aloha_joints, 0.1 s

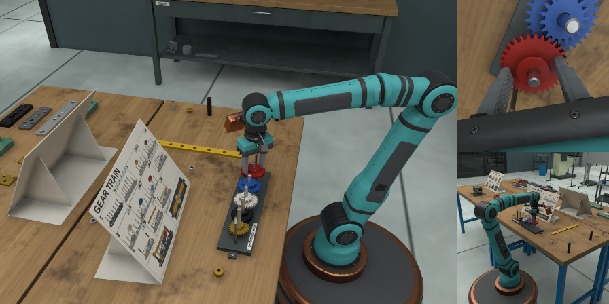R joints -28 -24 122 0 82 66, 372 168 946, 0 0 -100, 61 79 0, 54. Base. Camera 13 1190 1818, 32 -73 -60, -91 -40 0
[-0.494, -0.414, 2.126, 0.000, 1.425, 1.147, 0.49, 0.000, 0.000, 0.000]

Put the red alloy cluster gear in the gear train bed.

[-0.495, -0.414, 2.114, 0.000, 1.438, 1.148, 0.49, 0.000, 0.000, 0.000]
